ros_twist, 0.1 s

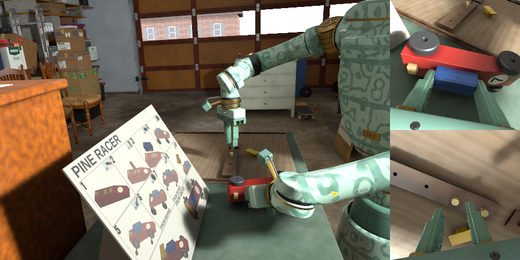R 479 -271 819, 1 1 -100, 6 -100 -1, 30. L 554 22 781, -20 -85 -48, -97 22 0, 54. Base. Camera 939 604 1175, -34 -89 -30, -93 37 -6

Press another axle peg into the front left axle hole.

right_twist: {linear: {x: -0.001, y: -0.005, z: -0.107}, angular: {x: 0.00, y: 0.00, z: 0.00}}
right_gripper: {position: 0.025}
left_twist: {linear: {x: 0.000, y: 0.000, z: 0.000}, angular: {x: 0.00, y: 0.00, z: 0.00}}
left_gripper: {position: 0.044}
cmd_vel: {linear: {x: 0.000, y: 0.000}, angular: {z: 0.00}}
